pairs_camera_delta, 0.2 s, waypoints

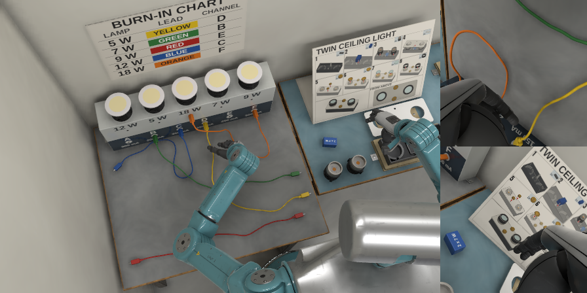R 500 -36 1392, 3 43 90, -27 -87 42, 96, tips 15 -12 123, 21 106 124, 4 106 125. L -13 -1 1454, -76 -19 62, -65 21 -74, 20, tips 16 -23 124, 15 -72 125, 6 -43 74. Base. Camera 1445, -1 -36 -93

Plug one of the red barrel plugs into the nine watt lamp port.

R: position x=+0 y=+0 z=+0 rotation rx=+0.8 ry=+0.2 rz=-0.1 | L: position x=-13 y=+48 z=-18 rotation rx=+3.9 ry=-0.7 rz=-8.9 grip=-1 thumb thumb_x=+0 thumb_y=-1 thumb_z=+0 index index_x=+0 index_y=+1 index_z=+0 middle middle_x=+0 middle_y=+0 middle_z=+1 | base forward=+0 left=+0 turn_left=+0.0
